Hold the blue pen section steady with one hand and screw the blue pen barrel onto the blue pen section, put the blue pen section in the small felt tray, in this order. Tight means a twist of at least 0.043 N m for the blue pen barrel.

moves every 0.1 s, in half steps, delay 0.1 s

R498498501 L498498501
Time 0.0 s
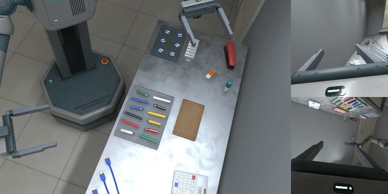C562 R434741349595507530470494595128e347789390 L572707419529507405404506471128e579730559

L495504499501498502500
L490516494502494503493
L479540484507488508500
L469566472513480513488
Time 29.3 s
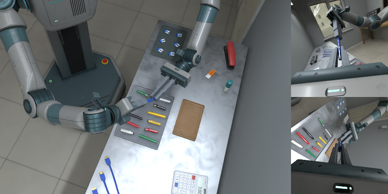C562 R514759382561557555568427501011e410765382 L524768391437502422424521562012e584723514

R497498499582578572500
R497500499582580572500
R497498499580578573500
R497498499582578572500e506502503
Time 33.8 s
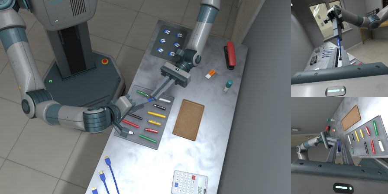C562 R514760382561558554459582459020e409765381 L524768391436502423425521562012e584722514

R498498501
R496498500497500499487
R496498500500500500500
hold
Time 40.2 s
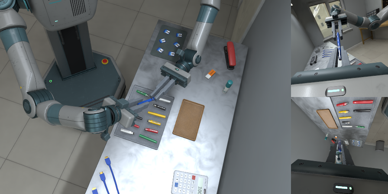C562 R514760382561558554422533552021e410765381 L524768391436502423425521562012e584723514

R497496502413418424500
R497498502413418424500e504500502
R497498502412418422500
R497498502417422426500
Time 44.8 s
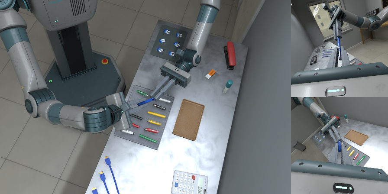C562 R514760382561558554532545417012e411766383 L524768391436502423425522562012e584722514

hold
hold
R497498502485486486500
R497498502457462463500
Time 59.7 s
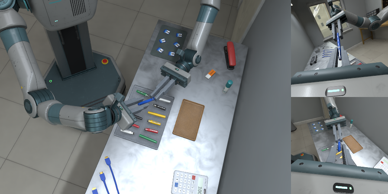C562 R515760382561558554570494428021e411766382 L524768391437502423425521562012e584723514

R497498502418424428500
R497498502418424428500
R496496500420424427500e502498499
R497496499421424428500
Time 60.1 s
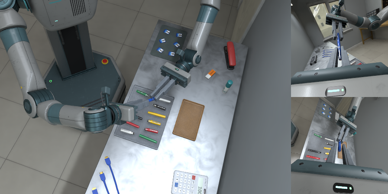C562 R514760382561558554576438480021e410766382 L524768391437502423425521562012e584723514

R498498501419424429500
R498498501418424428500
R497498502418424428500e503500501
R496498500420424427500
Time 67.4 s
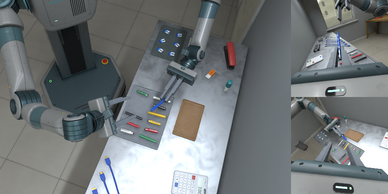C562 R501747370561558554531546417061e402755375 L538780394450518415416512552012e584723523

L566548498535468496500
L573552501535468496500
L577554505535470496500
L584558508535470496500
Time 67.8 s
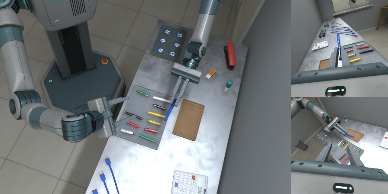C562 R501747370561558554531546417061e402755375 L550788393466536413407505538012e584721525

R496498500 L585560510535470496500
L581564511533470497500
L573564510528474497500
L552566509521482497500
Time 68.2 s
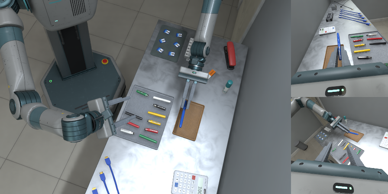C562 R501747370561558554531546417061e402755375 L564799395482553417402501522012e584719523

L532564507512488497500
L512554505
L504542502
L498528501
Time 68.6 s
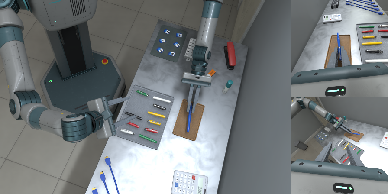C562 R501747370561558554531546417061e402755375 L570810396488559421401500515012e584725522

L497520499
L498512501
hold
L497500502
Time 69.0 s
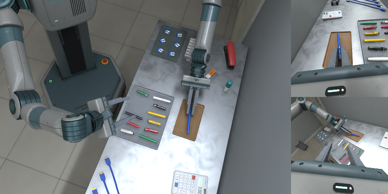C562 R501747370561558554531546417061e402755375 L570813395488559420401500515012e584728521

hold
hold
hold
L496498500500500500514
hold
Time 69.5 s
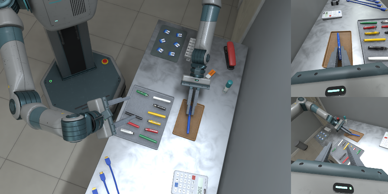C562 R501747370561558554531546417061e402755375 L570813396488559420401500515015e584728522

hold
hold
L497492502
L497480506
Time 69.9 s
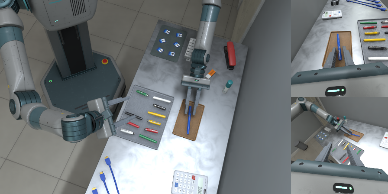C562 R501747370561558554531546417061e402755375 L570813396488559420401500515026e584728522

L494458517500500500503
L489432529e499440526
L480412549500500500516e498438552
L469402569e496458588
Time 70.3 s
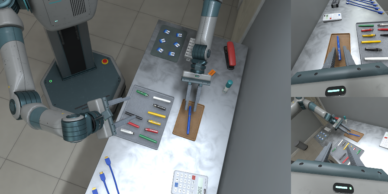C562 R501747370561558554531546417061e402755375 L569804400488559420401500515045e584721527

L460406582502500499511e492488609
L455414585e488516614
L458434574500502500504e486524594
L468452556500502500500
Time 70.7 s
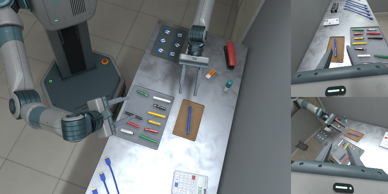C562 R501747370561558554531546417061e402755375 L563790413489559420401500514060e582722546

L480470533
L489482516
hold
hold
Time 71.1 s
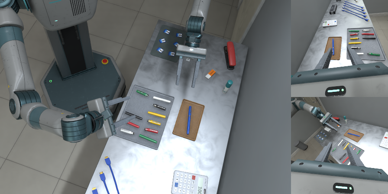C562 R501747370561558554531546417061e402755375 L561786417488559420401500515060e581723552

hold
hold
hold
hold
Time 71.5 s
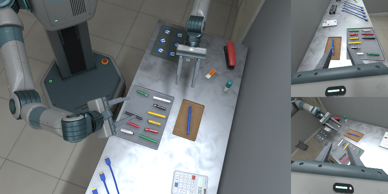C562 R501747370561558554531546417061e402755375 L561786417488559420401500515060e581723552

hold
hold
hold
hold
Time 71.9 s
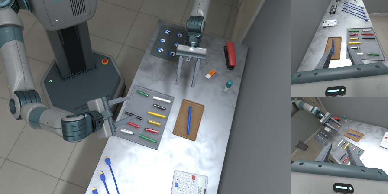C562 R501747370561558554531546417061e402755375 L561786417488559420401500515060e581723552

done
